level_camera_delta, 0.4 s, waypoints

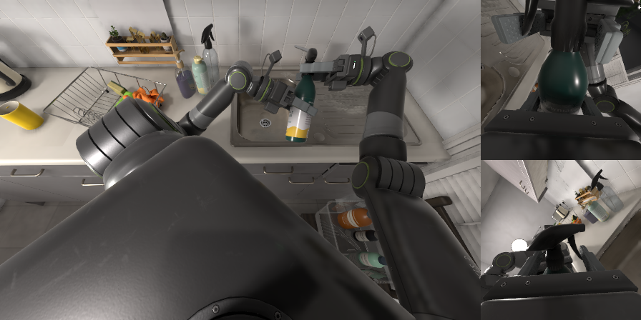R 172 286 421, -98 13 16, 21 74 64, 75. L 187 346 336, 90 33 -27, 7 -73 -68, 68. Camera 572, 0 89 46, 100 0 0

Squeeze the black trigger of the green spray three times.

R500500500500500500461 L500499500500500500491
